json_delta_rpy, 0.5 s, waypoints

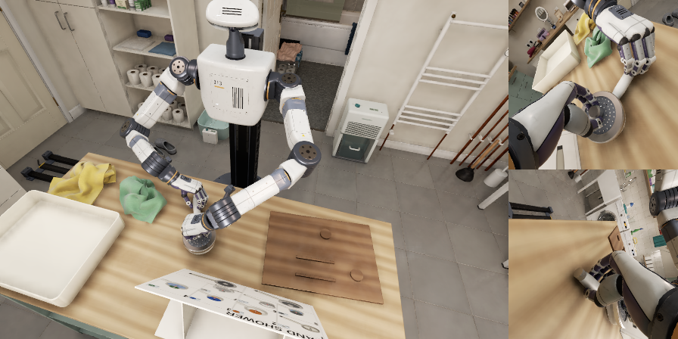R 499 -22 17, 34 25 -91, -40 91 10, 22, tips 16 28 124, 21 64 126, 4 66 126, -13 62 122, -27 61 109. L 634 53 57, 0 0 -100, -1 100 0, 21, tips 18 -30 124, 24 -67 126, 5 -65 123, -10 -40 61, -21 -39 55. Base. Camera 1016 313 845, -67 -15 -73, -25 97 4

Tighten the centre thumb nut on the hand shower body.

{"right": {"position": {"x": -0.1, "y": -0.8, "z": 0.4}, "rotation": {"roll": 0.1, "pitch": 0.0, "yaw": -0.8}, "grip": 0.07, "thumb": {"thumb_x": -1.1, "thumb_y": 17.1, "thumb_z": -5.0}, "index": {"index_x": 0.3, "index_y": -7.0, "index_z": -1.9}, "middle": {"middle_x": -0.5, "middle_y": -9.2, "middle_z": -3.6}, "ring": {"ring_x": 0.3, "ring_y": -2.4, "ring_z": -0.7}, "little": {"little_x": -0.1, "little_y": 0.0, "little_z": 0.0}}, "left": {"position": {"x": -1.2, "y": -1.2, "z": 0.7}, "rotation": {"roll": -0.1, "pitch": -0.1, "yaw": -23.9}, "grip": 0.05, "thumb": {"thumb_x": -3.5, "thumb_y": -26.7, "thumb_z": -10.8}, "index": {"index_x": -2.7, "index_y": 20.6, "index_z": -6.9}, "middle": {"middle_x": 0.8, "middle_y": 7.1, "middle_z": -2.3}, "ring": {"ring_x": 0.1, "ring_y": -0.9, "ring_z": -4.1}, "little": {"little_x": -0.3, "little_y": -0.5, "little_z": -2.9}}, "base": {"forward": 0.0, "left": 0.9, "turn_left": 0.0}}
